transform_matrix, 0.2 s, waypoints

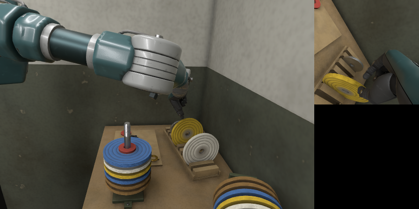R 627 -90 184, 37 -10 -92, 25 97 0, 8, tips 15 30 125, 15 63 126, 7 43 74, -10 40 66, -22 39 60. Base. Camera 135 -718 527, 48 80 -36, 86 -50 4
matrix: -0.894 0.251 0.372 0.627 0.233 0.968 -0.095 -0.090 -0.384 0.001 -0.923 0.184; gripper: 0.008; thumb: 0.015 0.030 0.125; index: 0.015 0.063 0.126; middle: 0.007 0.043 0.074; ring: -0.010 0.040 0.066; little: -0.022 0.039 0.060
base: 0.000 0.000 0.000

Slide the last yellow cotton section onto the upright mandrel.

matrix: -0.894 0.251 0.372 0.630 0.232 0.968 -0.095 -0.091 -0.384 0.001 -0.923 0.180; gripper: 0.007; middle: 0.006 0.043 0.073; little: -0.021 0.039 0.060
